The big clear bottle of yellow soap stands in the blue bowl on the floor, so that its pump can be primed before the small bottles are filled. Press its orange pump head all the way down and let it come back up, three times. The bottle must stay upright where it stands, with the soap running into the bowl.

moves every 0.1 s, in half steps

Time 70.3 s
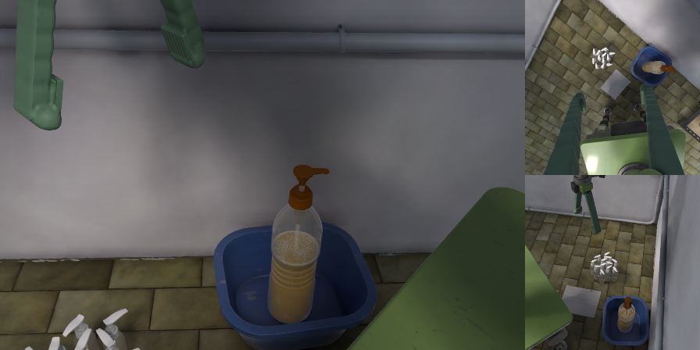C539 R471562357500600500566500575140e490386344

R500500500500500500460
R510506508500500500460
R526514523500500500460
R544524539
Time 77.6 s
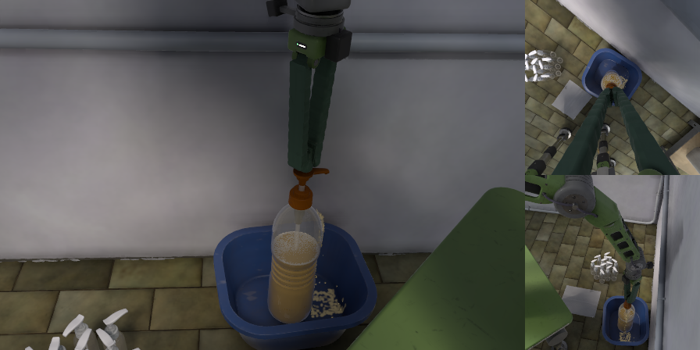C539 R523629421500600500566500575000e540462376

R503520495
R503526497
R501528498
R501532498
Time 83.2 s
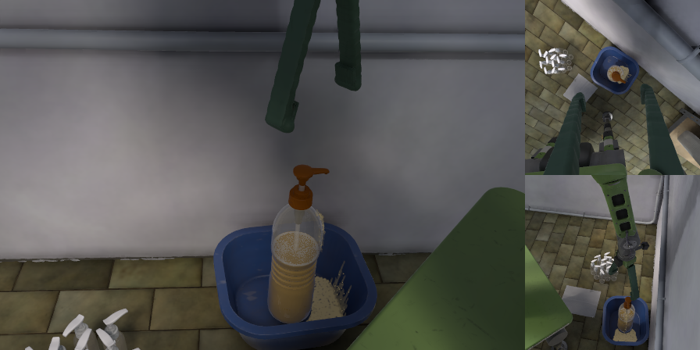C539 R524598412500600500566500575140e535423383

hold
hold
hold
hold
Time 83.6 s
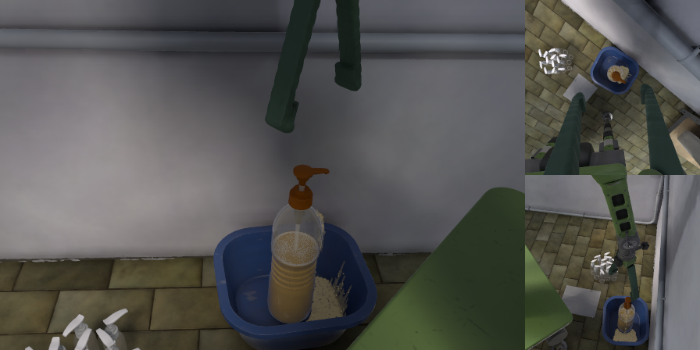C539 R524598412500600500566500575140e535423383

hold
hold
hold
hold
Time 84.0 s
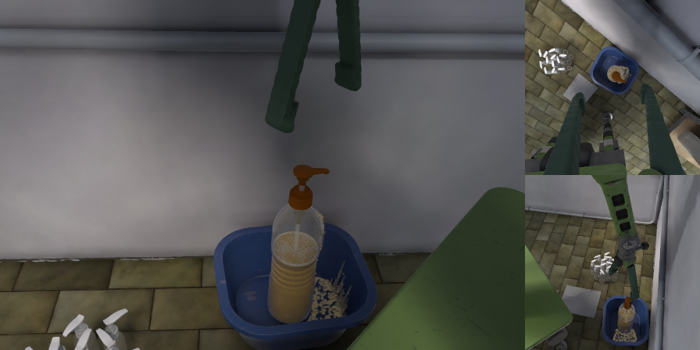C539 R524598412500600500566500575140e535423383

hold
hold
hold
hold
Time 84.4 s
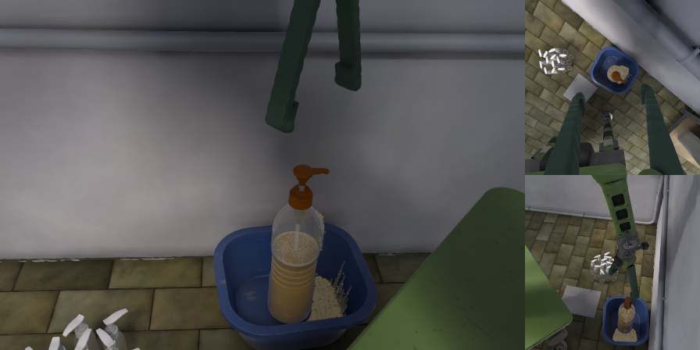C539 R524598412500600500566500575140e535423383

done
